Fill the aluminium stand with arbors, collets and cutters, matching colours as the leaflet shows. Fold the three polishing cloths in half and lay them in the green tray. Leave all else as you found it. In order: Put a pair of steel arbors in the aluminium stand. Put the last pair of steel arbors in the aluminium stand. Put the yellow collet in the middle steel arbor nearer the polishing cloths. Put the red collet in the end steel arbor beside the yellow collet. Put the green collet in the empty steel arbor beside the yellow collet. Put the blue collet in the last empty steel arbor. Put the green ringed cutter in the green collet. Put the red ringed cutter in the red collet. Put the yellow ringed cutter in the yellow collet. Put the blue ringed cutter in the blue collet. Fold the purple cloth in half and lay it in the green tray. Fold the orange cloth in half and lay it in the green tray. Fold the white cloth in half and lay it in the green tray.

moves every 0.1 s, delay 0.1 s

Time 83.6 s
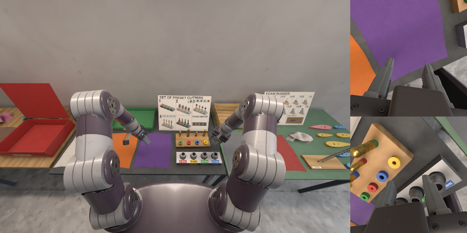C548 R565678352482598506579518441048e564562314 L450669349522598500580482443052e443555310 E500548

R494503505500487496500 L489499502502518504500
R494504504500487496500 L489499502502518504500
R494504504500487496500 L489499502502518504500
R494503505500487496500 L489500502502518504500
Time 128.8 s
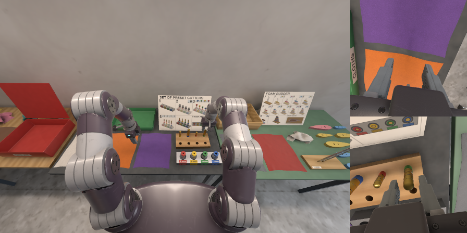C548 R558684378500600500600500498036e553577329 L435669353501600500499500400052e442557312 E500548

R500505499
R500505499
R501505499
R500505499
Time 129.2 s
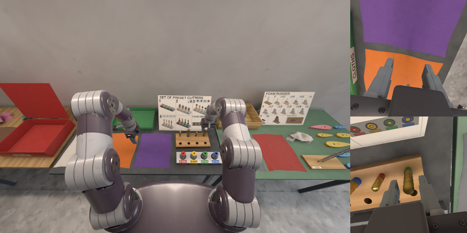C548 R558686378500600500600500498036e553579329 L435669353501600500499500400052e442557312 E500548

R500505499
R500504499
R500504499
R500505499
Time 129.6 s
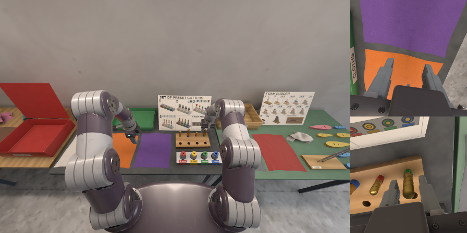C548 R558689378500600500600500498036e553581330 L435669353501600500499500400052e442557312 E500548

R500505499
R500505499
R500505499
R500505499
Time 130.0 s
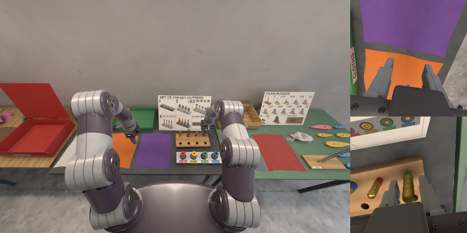C548 R558691378500600500600500498036e553583331 L435669353501600500499500400052e442557312 E500548

R500505499
R500504499
hold
hold
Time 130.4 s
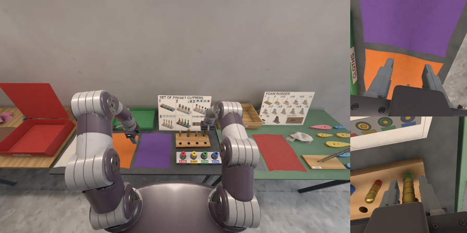C548 R558693378500600500600500498036e553584331 L435669353501600500499500400052e442557312 E500548

R500499498500500501464
hold
hold
hold
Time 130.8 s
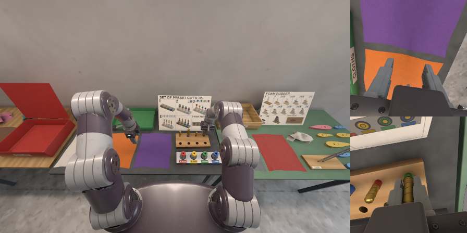C548 R558694378499600500600501498017e553584331 L435669353501600500499500400052e442557312 E500548

hold
hold
R500491499
R500481499
R500472499
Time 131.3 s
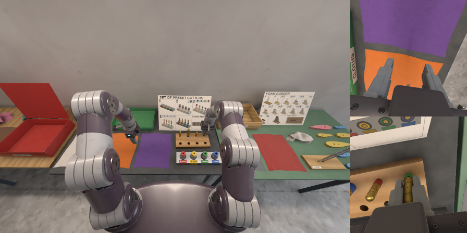C548 R558691378500600500600500498017e553583331 L435669353501600500499500400052e442557311 E500548

R500467499
R499467496
R498469493
R497474486
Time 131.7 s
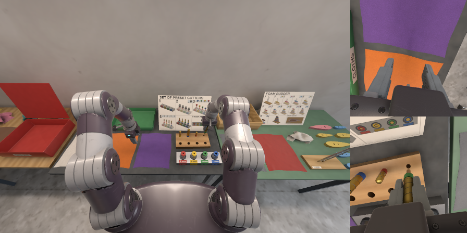C548 R558678377500600500600500498017e553574327 L435669353501600500499500400052e442557312 E500548

R495479480
R493484474
R492487469
R492489467
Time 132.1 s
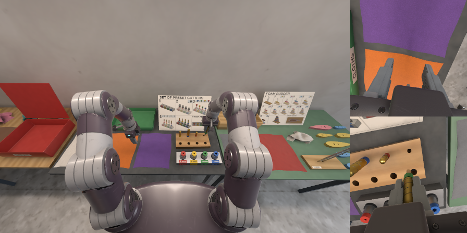C548 R555670368500600501600500498017e551565320 L435669353501600500499500400052e442557312 E500548

R492490467
R492490468
R493490467
R494493466
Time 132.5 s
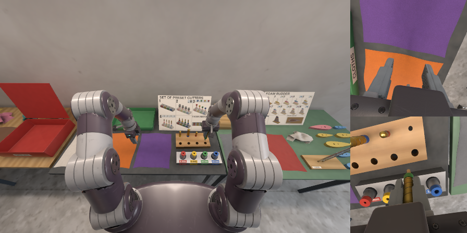C548 R552666355500600501600500498017e549556311 L435669353501600500499500400052e442557312 E500548

R496496466
R498499466
R499501467
R500501473
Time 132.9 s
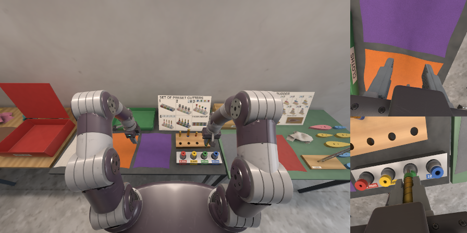C548 R550665341500600501600500498017e548550302 L435669354501600500499500400052e442557312 E500548

R500500482
R500500491
R500500496500499500500
hold
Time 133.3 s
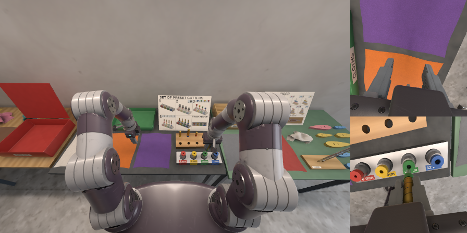C548 R550665335500600500600500498017e548548299 L435669354501600500499500400052e442557312 E500548

hold
hold
R501501500
R501503500
R501504499
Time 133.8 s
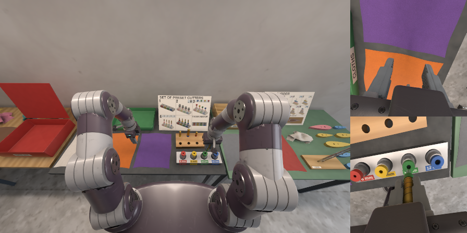C548 R550666335500600500600500499017e548548299 L435669354501600500499500400052e442557312 E500548

R500504499
R500505499
R500505499
R500504499
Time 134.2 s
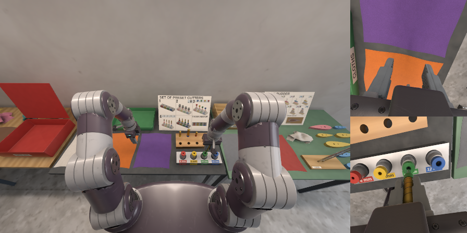C548 R550668335500600500600500499017e548550300 L435669354501600500499500400052e442557312 E500548

R500504499
R500505498
R500505498
R500504499
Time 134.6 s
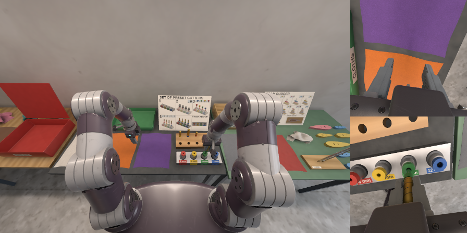C548 R550671335500600500600500499017e548551302 L435669354501600500499500400052e442557312 E500548

R501504500
R501504500
R500504499
R500505499
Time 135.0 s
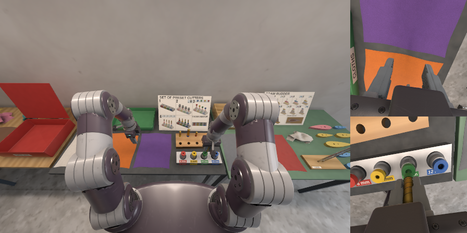C548 R550673335500600500600500499017e549553304 L435669354501600500499500400052e442557312 E500548

R500505499
R500504499
R500504499
R500505499
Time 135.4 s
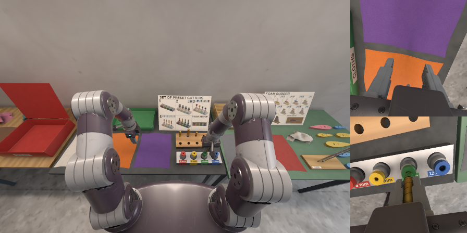C548 R550675335500600500600500499017e549554305 L435669354501600500499500400052e442557312 E500548

R500505499
R500504499
R500504499
R500504499
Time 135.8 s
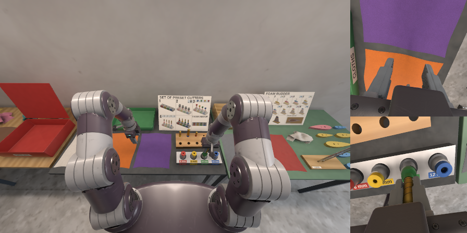C548 R550678335500600500600500499017e549556307 L435669354501600500499500400052e442557312 E500548

R500504499
R500505499
R500499499
hold
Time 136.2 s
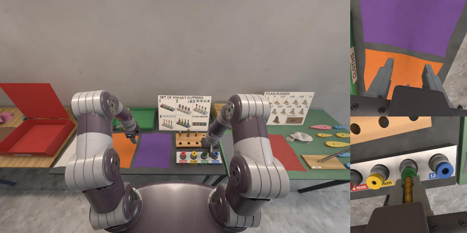C548 R550679335500600500600500499017e549557308 L436669354501600500499500400052e442557312 E500548

hold
hold
hold
hold
R501499499500500500519
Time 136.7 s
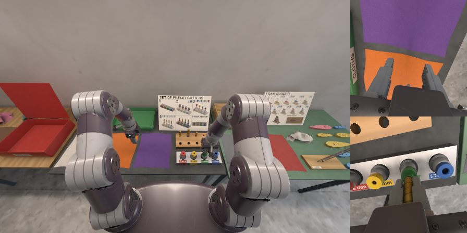C548 R550679335500600500600500499017e549557308 L435669354501600500499500400052e442557312 E500548

hold
hold
hold
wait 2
R499493501500501499500
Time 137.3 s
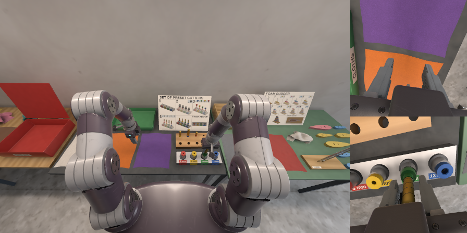C548 R550679335500600500600500499036e549557308 L435669354501600500499500400052e442557312 E500548

R499487504
R500489515
R500495528
R497499533
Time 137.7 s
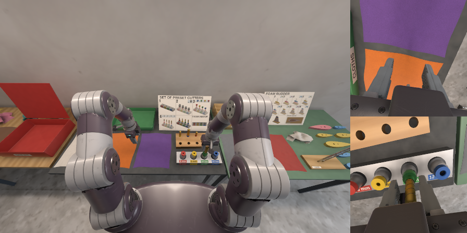C548 R550675340501600500600499498036e548555307 L435669354501600500499500400052e442557312 E500548

R494499534
R491499533
R489499531
R487499530
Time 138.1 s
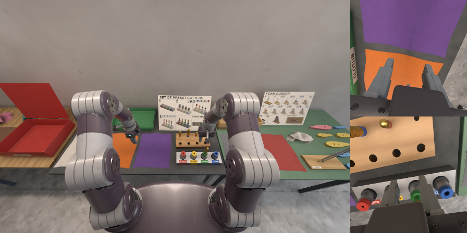C548 R547675354501600499600499498036e547560314 L435669353501600500499500400052e442557312 E500548

R488500531
R490505530
R493511529
R496517526
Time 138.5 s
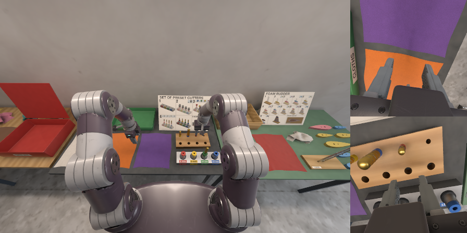C548 R543677368501600499600499498036e544566321 L435669353501600500499500400052e442557312 E500548

R499520523
R500517518
R501512511
R501505504
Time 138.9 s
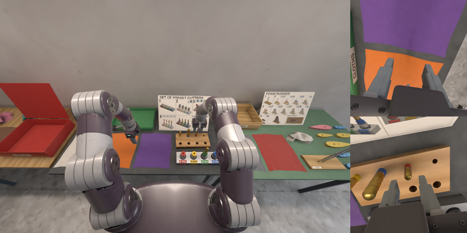C548 R542685377501600499600499498036e543577328 L435669353501600500499500400052e442557311 E500548

hold
R500499499
hold
R500500499
R500502499
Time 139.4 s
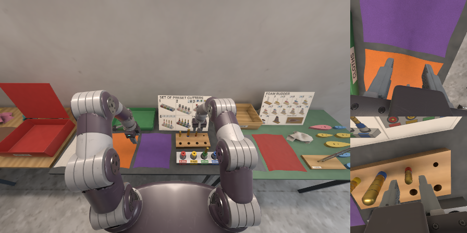C548 R542685378501600500600499498036e543578329 L435669353501600500499500400052e442557312 E500548

R500504500
R500505500500500501500
R500504500
R501505499
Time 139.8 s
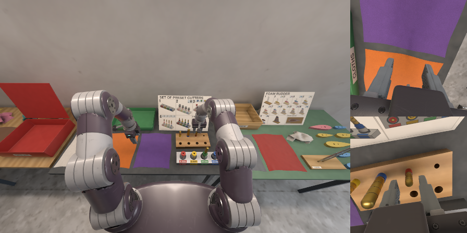C548 R542687378500600500600500498036e543580330 L435669353501600500499500400052e442557312 E500548

R501505499
R500505499
R500504499
R500504499
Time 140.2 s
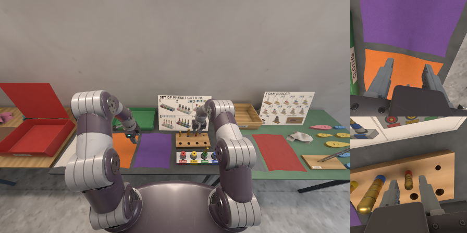C548 R542690378500600500600500498036e544581330 L435669353501600500499500400052e442557312 E500548

R500505500
R500505499
R500505499
R500505499
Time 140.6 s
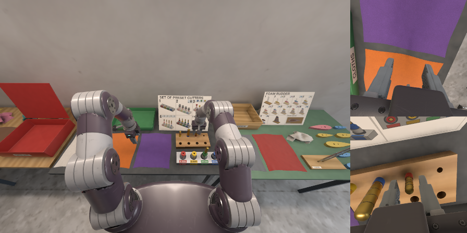C548 R542692378500600500600500498036e543583331 L435669353501600500499500400052e442557312 E500548

R500505499
R501505499
R501503499
hold
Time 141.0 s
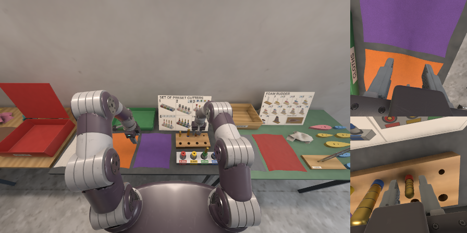C548 R542695378500600500600500498036e543585332 L435669353501600500499500400052e442557312 E500548

hold
R500499499500500500464
hold
hold
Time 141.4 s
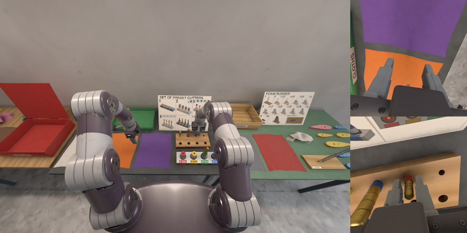C548 R542695378500600500600500498014e544585332 L435669353501600500499500400052e442557312 E500548

hold
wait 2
R500491499
R500482499
R500474498
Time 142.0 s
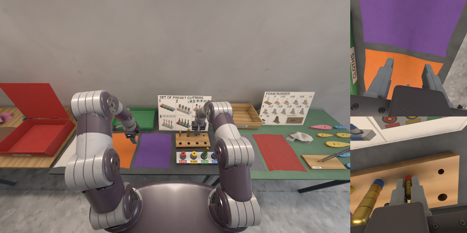C548 R542693378500600500600500498013e543584331 L435669353501600500499500400052e442557311 E500548

R500470498
R499469498
R497471496
R493475492
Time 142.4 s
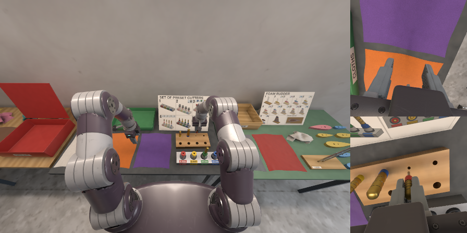C548 R542681378500600500600500498013e543576328 L435669353501600500499500400052e442557312 E500548

R489480487
R484486482
R480489479
R479491477
